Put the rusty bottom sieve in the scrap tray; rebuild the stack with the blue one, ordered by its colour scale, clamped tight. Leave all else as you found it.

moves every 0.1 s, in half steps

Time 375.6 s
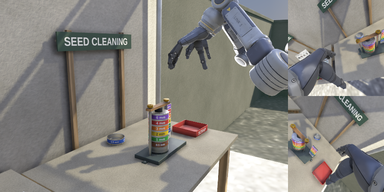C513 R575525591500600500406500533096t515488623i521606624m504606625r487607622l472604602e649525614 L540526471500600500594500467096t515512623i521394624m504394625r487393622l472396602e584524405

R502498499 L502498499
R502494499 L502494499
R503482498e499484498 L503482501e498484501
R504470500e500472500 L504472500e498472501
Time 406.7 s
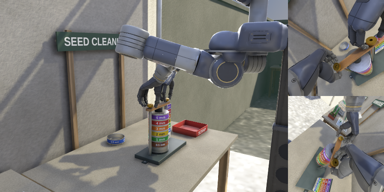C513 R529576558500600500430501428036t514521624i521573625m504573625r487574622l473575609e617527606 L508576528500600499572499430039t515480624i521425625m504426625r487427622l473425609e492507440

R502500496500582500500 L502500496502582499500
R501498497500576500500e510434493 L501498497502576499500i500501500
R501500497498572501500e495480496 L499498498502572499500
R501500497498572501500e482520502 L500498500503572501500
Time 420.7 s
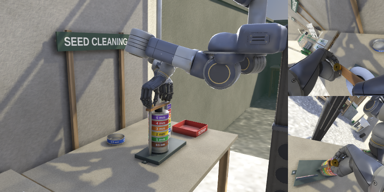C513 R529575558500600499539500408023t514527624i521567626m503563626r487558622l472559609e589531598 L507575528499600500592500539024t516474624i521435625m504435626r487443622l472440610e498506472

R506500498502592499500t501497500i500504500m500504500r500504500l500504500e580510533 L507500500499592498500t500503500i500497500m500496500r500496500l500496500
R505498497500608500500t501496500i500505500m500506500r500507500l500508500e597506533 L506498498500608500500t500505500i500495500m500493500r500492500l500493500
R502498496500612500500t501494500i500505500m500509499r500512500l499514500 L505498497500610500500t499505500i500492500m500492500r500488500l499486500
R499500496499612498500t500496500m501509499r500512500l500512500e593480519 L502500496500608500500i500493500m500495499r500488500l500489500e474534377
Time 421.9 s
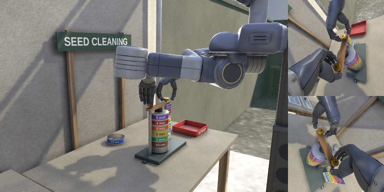C513 R529575558501600500400501503038t515520624i521573625m504573625r487574622l472576609e618517605 L508575527500600500497500400039t515480624i521426626m504426625r487426622l472424610e492520424

R497498499498580501500 L502500499500580500500e492608524
R499498498500588500500 L502502496500590500500
R499498498502600499500 L499500496499600503500
R500498500502608499500e378492455 L501498497501608502500
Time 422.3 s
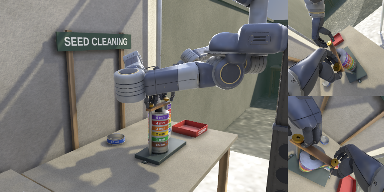C513 R529575558500600500423500564038t515520624i521573625m504573625r487574622l472576609e600515601 L508575527500600500436500423039t515480624i521426626m504426625r487426622l472424610e490537433

R501500502500610500500t500501500m500499500r500499500l500499500e386482442 L502500499500610500500t500499500i500501500r500501500
R503500501502610499500t500505500i500496500m500495500r500494500l500494500e406450436 L502500499500610500500t500495500i500505500m500504500r500505500l500503499
R503500501501610497500e421440430 L502498499501610502500i500505500
R503496498500582500500t500505500m500495500r500494500l500495500e449464450 L501498497501582502500t500495500i500506500m500504500r500506500l500504500
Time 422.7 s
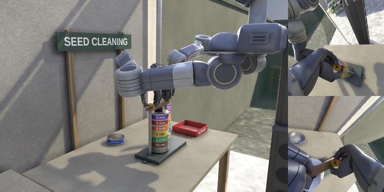C513 R528575558500600500494500600031t515524624i521570625m504570625r487569622l472571609e579506588 L508575527501600500400501494032t515477624i521430626m504429625r487430622l472426609e490536455

R503496498500538500500t500504500i500497500m500495500r500494500l500495500 L502498499499536503500t500496500i500506500m500505500r500506500l500506500
Rt500504500i500497500m500495500r500494500l500495500 L502498499499508503500t500501500i500506500r500506500
Rt500501500i500497500m500495500r500494500l500495500 Li500506500m500505500r500506500l501505500
Rt500499500i500496501m500499500r500494500l501495500 Li500501500m500505500r500506500l501505500
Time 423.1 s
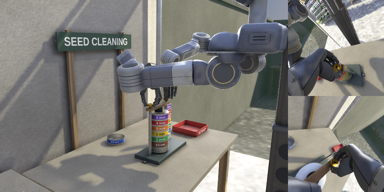C513 R529575558500600500511500599025t515526625i521567625m504565626r487562622l472565609e576505585 L508575527500600500401500511026t515476624i521436626m504434625r487437622l472432609e491534459

R502500499500492500500t500505499i500499500m500499499r500499500l501498500 L502500499498490501500t500501500r500506500l500505500
R502500499500478500500t501513497i500497499m500497499 L502500499498478501500m500505500r500506500l500505500
R502500499500450500500t501519494i500494497m500496498e530488519 L502500499500450500500t500496500i500505499m501500500r500502500l500505500
R502498499500416500500t501517495i500493498 L502500499500416500500t500491498i499507498m500501499e493514418
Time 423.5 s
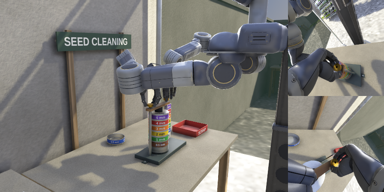C513 R528575558500600500498500600023t516528624i521566625m504565625r487561622l473563609e579504587 L508575527500600500400500499026t515477624i521435626m504438626r487444622l472438609e490536454

R503498498500396500500t500517495i500492498m501494498r500499500l500499500e582498553 L503498498500396500500t501488498i499508498m500502499
R504498499500390500500e602520564 L503498501501388502500t501488497i499508498m500505498
R503498501498392501500e612540562 L501496502501390502500t501489497i500508497m501507497
R502496499499396503500t499515496m500493498e615556555 L501496502503394501500t501487497i500509497
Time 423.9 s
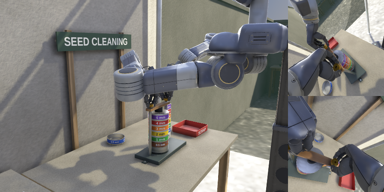C513 R529575558501600500424501564021t516529624i521567625m504565625r487560622l473562609e599507599 L508575527500600499436499423021t515473624i521438626m504436626r487443622l473441609e490536433

R503496498499402503500 L501496502503402501500i499510497e508452441
R503496498499410503500 L500494500502412499500m500507497
R502496499498418501500 L499494498502418499500t501486496i499509497e505434487
R502496499500422500500 L499496498501422502500e501448502
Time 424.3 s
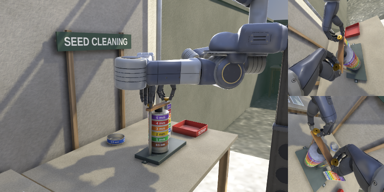C513 R529575558501600500400501502021t515530624i521567625m503566626r487560622l473562609e618515605 L508575527501600499498499400020t515472624i521438626m504436625r487443622l473441609e491524425

R502496499498424501500 L501494497501424502500
R503496498498424501500 L501494497500422500500
R503496498501422502500 L501494497500420500500
R503496498501418502500 L501494497501418502500
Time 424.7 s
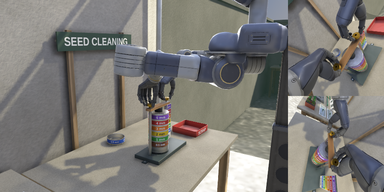C513 R529574558500600500415500448021t515530624i521567625m503566626r487560622l473562609e621525606 L508575528501600500553500415020t515472624i522438625m504435625r487443622l473441609e490517432

R502498496500422500500 L501496497501424502500e496478580
R502498496500450500500t502514496i499491498m501491497 L501496497500452500500
hold
R502498496 L502498496500496500500t501490498i499508498
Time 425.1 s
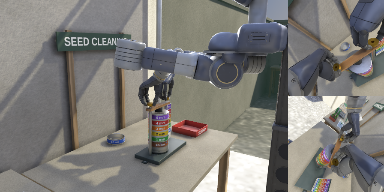C513 R529574558500600500440500420021t515530624i521566625m504566626r487560622l473562609e615532606 L508574528500600501580500439020t515472624i521438625m504436625r487443622l473441609e490514443

Lt500493498i499507498m500506498
Lt500491498i499508498
Lt500488497i499509497m500507498
R503490498 L504490495t500486496
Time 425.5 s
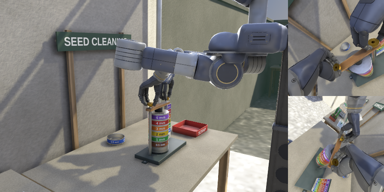C513 R529574558500600500440500420021t515529624i521566625m504565626r487560622l473562609e615532606 L508574528500600501580501440021t516473624i521438625m503436625r487443622l473441609e490514443

R503482498 L504482495
R503478498 L503478498t500489497m501506497
R505480497 L505480497t500492498i500506498m501505498
R521484485e514486503 L521486485
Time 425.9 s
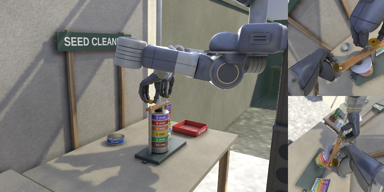C513 R530570558500600500440500420021t516529624i521566625m504565626r487560622l473562609e615530606 L508570527500600501580500440021t515474624i521439625m504437625r487443622l473441609e490513443

R543490471e528488503 L543492471t500491498e502486496
R565500453e543496502 L567498452e504484502
R578512444e552504501 L580510443500502500500t500489497e502494511
R573542450500506500500e552516498 L573540450498506501500t501487497i499507498m500505498e495512518
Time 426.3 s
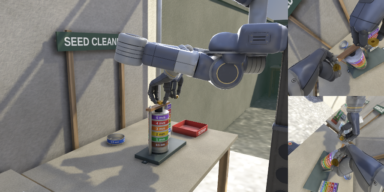C513 R542571549500600500440500420021t516529624i521566625m504565626r487560622l473562609e624529606 L521570518500600501580501440021t515474624i521439625m504437625r487443622l473441609e491510443

R554570466500512500500t500515496e547526497 L555568463499512498500t501485496i499508498m500506498e494530516
R533586480497522499500e540530495 L532586476499522498500e491544497
R520590486497532499500 L519592485500532500500t501484496i500510497m501508497r500502500l500502500e491550480
R517590489498536501500 L514592485500538500500e496548469
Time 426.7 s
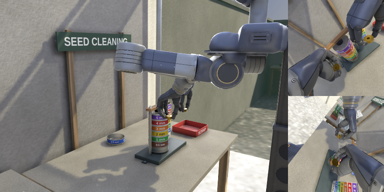C513 R551588544500600499427500431021t515529624i521566625m504565626r487560622l473562609e633534605 L529588513500600500569500428020t515473624i521439625m504437625r487443622l473441609e489519443

R518590488500538500500 L516592484502538499500e498544465
R519590489500538500500e525566483 L516592484502536499500e500546468
R518592490498536501500e519548489 L515592487500536500500e501548473
R516592492498536501500e543604456 L514592488501538502500e503544476
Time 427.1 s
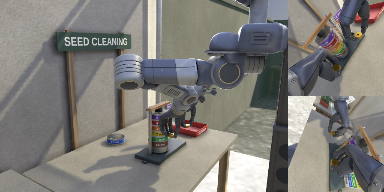C513 R554608542500600498411499454021t515529624i521566625m504565626r487560622l473562609e638545602 L532608510501600500546500411020t515473624i522440625m504437625r487445622l473442609e489529437

R515592494500536500500e562634431 L514592488503538501500e504542481
R514588493501538502500e558616422 L515588487502536499500e504540485
R514582493501532502500e545582428 L514582488500532500500e506540491
R510566493500520500500e528554449 L509568492500520500500e507538493
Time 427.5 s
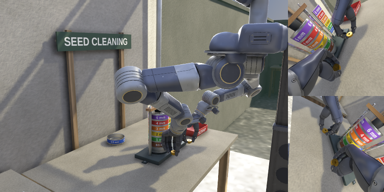C513 R557628540499600497402498479021t515529624i521566625m504565626r487560622l473562609e651569587 L535628508501600501521501402020t515473624i522440625m504437625r487445622l473443609e490538434

R505550497502508499500e511528473 L504550495502508499500e507536495
R502526499e502512489 L502526499
Re501502497
hold
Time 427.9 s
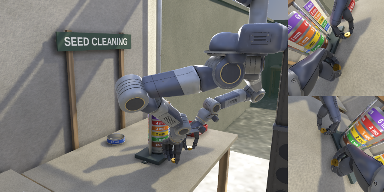C513 R558635539499600497402499482021t515529624i521566625m504565626r487560622l473562609e652573583 L535635507501600501517501402020t515473624i522440625m504437625r487445622l473443609e491543433

hold
R500516500501500502500 L500514500498500501500
R500532500 L497530502
R500532500503500501500t499515496 L498530501
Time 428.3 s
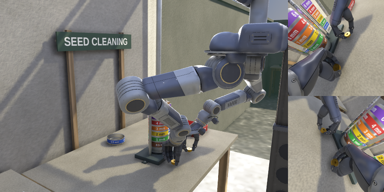C513 R558637540498600498402498482021t515529624i521566625m504565626r487560622l473562609e652574582 L535637507501600501517500402020t515473624i522440625m504437625r487445622l473443609e492546434

R500522500t499511497i500494498m501494498 L500520500t501488497i499507498m500506498
Rt500504499i500498499m500498499 L502510499t500496499i500502499m500502499
R502500499t501499500i500501500m500501500r500501500l500501500 L502500499t500501500i500499500m500499500r500499500l500499500
Rt501498500i500503500m500502500r500503500l500503500 Lt500502500i500498500m500498500r500497500l500497500
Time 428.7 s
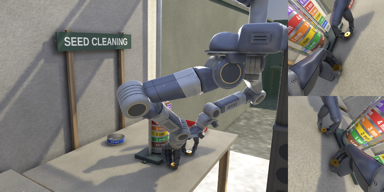C513 R557641540498600499402498482023t515528624i521567625m504566626r487560622l473562609e652575581 L535641508501600501517500402022t515475624i522439625m504436626r487445622l473442609e492548434

R502498499t500497500i500504500m500503500r500504500l500504500 Lt500503500i500497500m500497500r500496500l500496500
R502492499t500496500i500504500m500504500r500505500l500505500 L502492499t500504500i500496500m500496500r500495500l500495500
R502484499t500491500i500508501m500510500r500513500l500513500 L502484499t500509500i500486500m500489500r500483500l500486501
R502462499i500506500r500513500l500512500 L503464501t500506500r500485500l499487501
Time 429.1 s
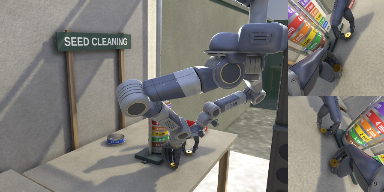C513 R558639540498600499402498482034t515523624i521572625m504571626r487567622l473570609e652575581 L535639508501600501517500402033t515479624i522432626m504431626r487437622l472435610e492547434

R502440503t500498500i500501500m500502499r500507500l500506500 L503440505500498500500t500499500i499496500m500497500r500490500l500491500e487450516
R506420520t500493500i500507500m500506500r500509500l500509500 L506416513500488500500t500501500i499497500m500497500r500493500l500492499e486442526
R510408539t500493500m500507500r500508500l500508500 L507400522500476500500e490448531
R513410559m500507500 L512394528500470500500e493458539
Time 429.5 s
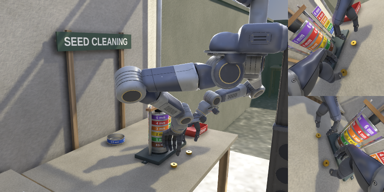C513 R558623544498600499402498483050t515515625i521580626m504580626r487580622l473583609e653566588 L536622511501600501526501404043t515482624i521424626m504424626r487424622l472422609e489536438

R517420571501500497500 L514394531498466501500e494464555
R517426578 L514394531498464501500e498468564
R518428580e528384517 L513396530500464500500e503470568
R516430576e534394504 L513396530500464500500e506468573
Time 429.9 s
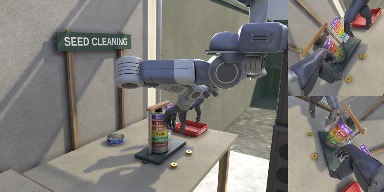C513 R562607561500600499402499482055t515512624i521582626m504583626r487583622l473585609e659541595 L538599518500600501551500414045t515483624i521423626m504423626r487423622l472421609e489529451

R516436569502500499500 L511396531498464501500
R513448554 L506396534498464501500e514460570
R509464538 L495404539500466500500e517458556
R505482518 L469430550500474500500e511466527
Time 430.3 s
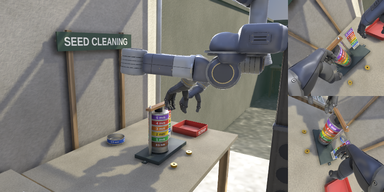C513 R564595574500600500402500482055t515512624i521582626m504583626r487583622l473585609e664527594 L539577526500600500572500430045t515483624i521423626m504423626r487423622l472421609e492520465

R503494505 L438460559500484500500e498486494
L421486558e495496479
L420502552
L435506539
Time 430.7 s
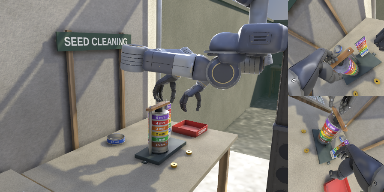C513 R565595575500600500402500482055t515512624i521582626m504583626r487583622l473585609e665526593 L527572537500600500577499436045t515483624i521423626m504423626r487423622l472421609e492519463

L454504529501500502500
L476502514
hold
hold
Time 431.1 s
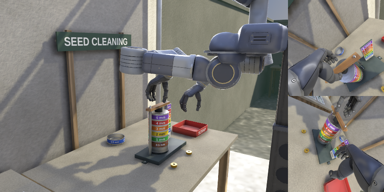C513 R565595575500600500402500482055t515512624i521582626m504583626r487583622l473585609e665526593 L518573543500600500576500436045t515483624i521423626m504423626r487423622l472421609e491520462

hold
hold
hold
R499498496
hold
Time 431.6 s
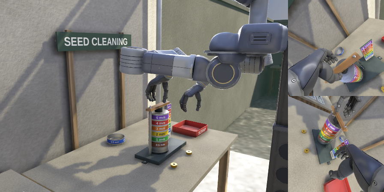C513 R565595575500600500402500482055t515512624i521582626m504583626r487583622l473585609e665526593 L518573543500600500576500436045t515483624i521423626m504423626r487423622l472421609e491520462

hold
hold
L501514494
L501528494500498500500t500495501i500505500m500505500r500505500l500505500
L499530496t500494501i500506500m500506500r500506500e499512503
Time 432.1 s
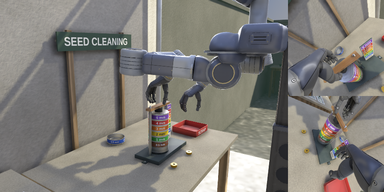C513 R565595575500600500402500482055t515512624i521582626m504583626r487583622l473585609e665526593 L518576542500600500577500436043t515483624i521424626m504424626r487424622l472422609e491522462

L501524497t500494500i500506500m500506500r500506500l500505500e499506503
L502514496t500494500i500506500m500506500r500506500l500506500
R501500497 Lt500494500i500506500m500506500r500506500
Lt500495500i500506500m500506500r500506500l501505500
